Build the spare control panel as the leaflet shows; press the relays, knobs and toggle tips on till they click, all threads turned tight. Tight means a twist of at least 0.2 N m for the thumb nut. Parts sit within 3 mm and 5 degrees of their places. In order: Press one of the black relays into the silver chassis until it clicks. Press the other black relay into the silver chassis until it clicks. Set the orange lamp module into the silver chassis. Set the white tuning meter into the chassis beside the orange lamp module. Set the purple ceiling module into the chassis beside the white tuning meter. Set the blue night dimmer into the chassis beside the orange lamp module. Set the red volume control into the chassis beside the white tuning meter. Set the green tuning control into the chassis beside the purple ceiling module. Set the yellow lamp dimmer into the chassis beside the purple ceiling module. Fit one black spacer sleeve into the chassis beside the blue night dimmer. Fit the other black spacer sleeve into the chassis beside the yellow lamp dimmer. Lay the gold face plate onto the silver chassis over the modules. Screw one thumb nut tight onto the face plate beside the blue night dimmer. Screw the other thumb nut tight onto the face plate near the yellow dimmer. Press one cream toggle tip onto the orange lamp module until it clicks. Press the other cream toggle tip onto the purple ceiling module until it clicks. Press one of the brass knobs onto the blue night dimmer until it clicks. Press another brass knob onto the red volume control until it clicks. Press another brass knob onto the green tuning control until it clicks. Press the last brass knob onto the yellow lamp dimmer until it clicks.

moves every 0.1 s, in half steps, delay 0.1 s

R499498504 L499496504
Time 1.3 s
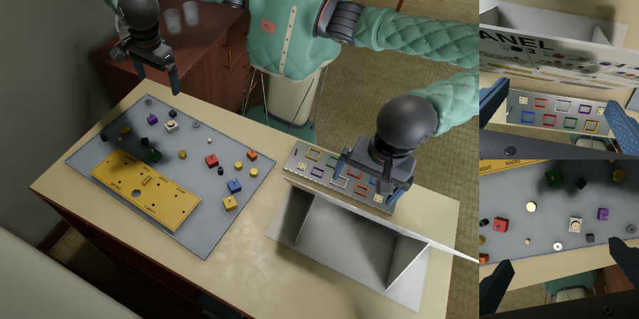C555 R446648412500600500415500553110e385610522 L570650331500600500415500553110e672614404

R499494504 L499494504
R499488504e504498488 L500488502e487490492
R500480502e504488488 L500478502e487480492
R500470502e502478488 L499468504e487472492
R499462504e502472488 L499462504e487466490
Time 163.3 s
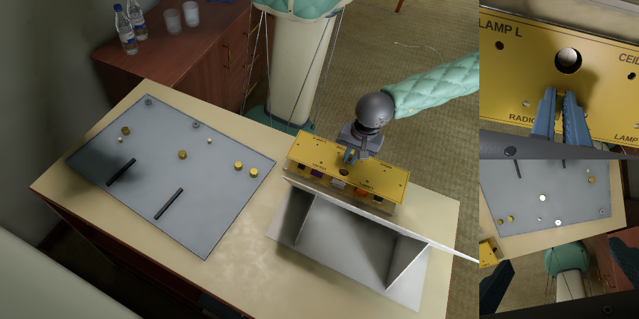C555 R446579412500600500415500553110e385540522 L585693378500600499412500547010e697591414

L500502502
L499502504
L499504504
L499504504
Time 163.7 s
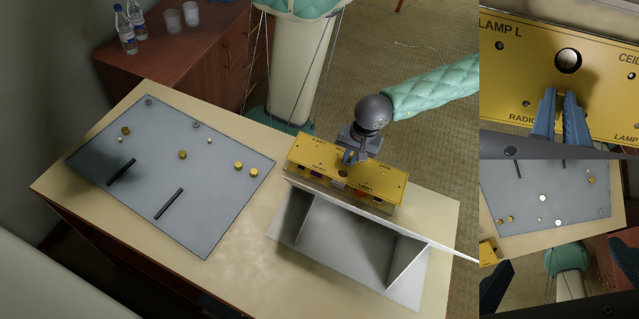C555 R446579412500600500415500553110e385540522 L585695378500600499412500547010e697592413

L500502502
L500502502
L500502502
L499504504
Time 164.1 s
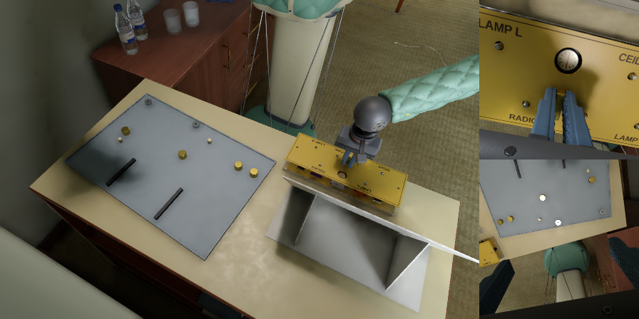C555 R446579412500600500415500553110e385540522 L585696378500600499412500547010e696592413

L499506504
L500508502
L500506502
Le484496485
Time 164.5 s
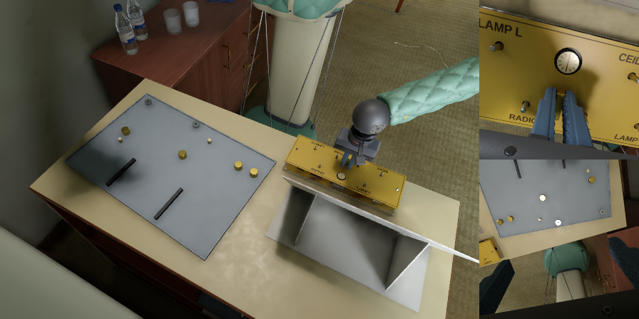C555 R446579412500600500415500553110e385540522 L585699378500600499412500547010e696593412

hold
hold
hold
L499500504500500500510
L499500504500500500508
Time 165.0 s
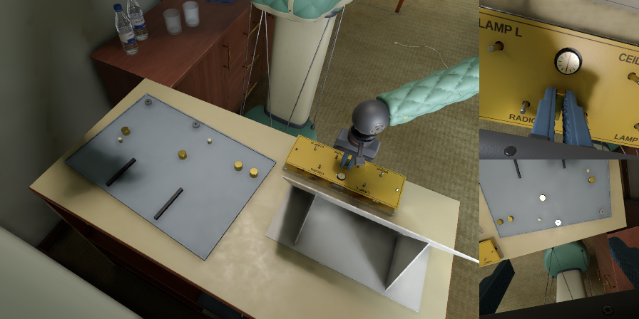C555 R446579412500600500415500553110e385540522 L585699378500600499412500547010e695592412

hold
hold
L500492502
L500482502
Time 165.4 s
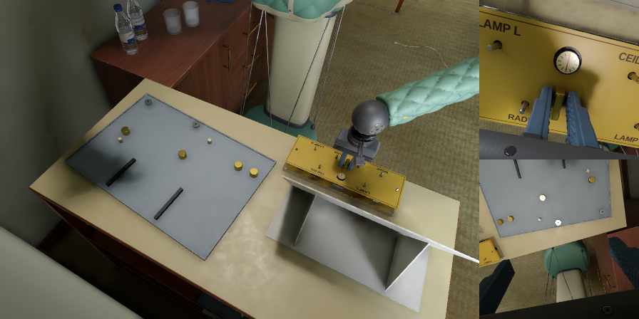C555 R446579412500600500415500553110e385540522 L585699379500600500412500547018e695592412

L497468504
L495458505
L484458510500500500520
L467466515500498500500
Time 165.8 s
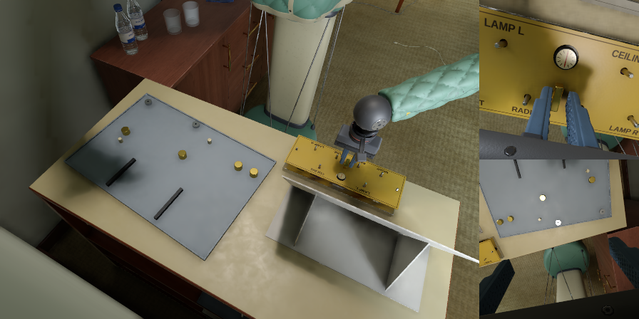C555 R446579412500600500415500553110e385540522 L584694379500600499412500547018e697591413

L448474522500496500500
L429480530500492500500e441492447
L413486537500488500500e421492435
L403490542500482500500e406494429
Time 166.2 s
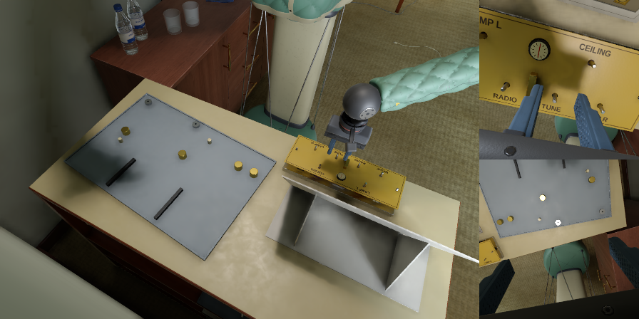C555 R446579412500600500415500553110e385540522 L572688384500600500410500543038e687589404

L396496547500476500500
L392496548500472500500
L394496549500472500500
L392496548500472500500e380504437
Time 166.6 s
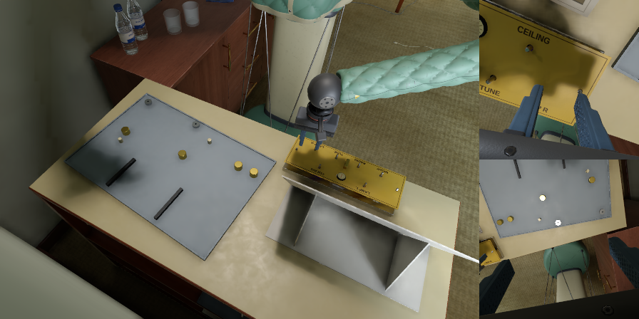C555 R446579412500600500415500553110e385540522 L553688391500600499404501529038e672589394

L392498548500470502500e375508445
L394496547500470502500e380512453
L396498547500472500500e379516457
L392496546500472502500e376512463
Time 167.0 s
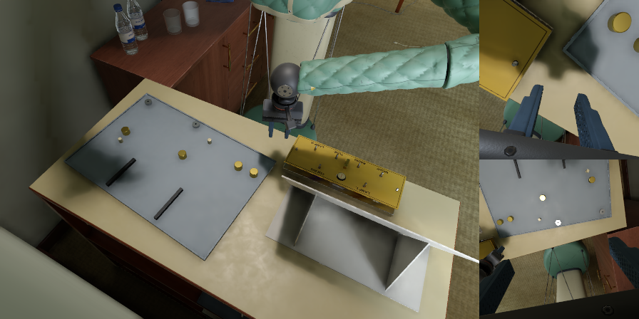C555 R446579412500600500415500553110e385539522 L528688402501600500400501505038e642591381

L392500548500472500500e373518469
L392492546500470502500e376516477
L394498547500470502500e377522483
L394498547500472502500e376520489
